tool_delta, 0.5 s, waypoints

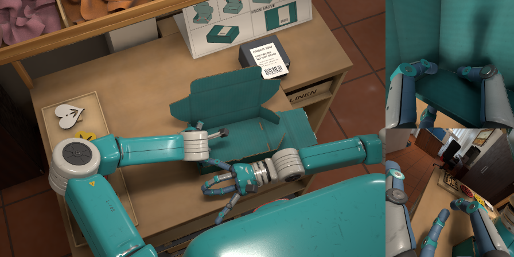R 9 1083 371, -96 15 -24, -22 13 97, 126, tips 0 -90 114, 10 0 123, 0 87 115, -10 0 123. L -34 1149 538, -6 88 46, 89 26 -37, 18, tips 0 24 120, 33 0 120, 0 -7 119, -9 0 119. Base. Camera 1168, -2 89 45, 100 2 0

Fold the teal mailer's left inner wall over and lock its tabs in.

R497501500500500501500t500499500m500501500 L499500502500500500501t500503501i500500500m500504497r502501499
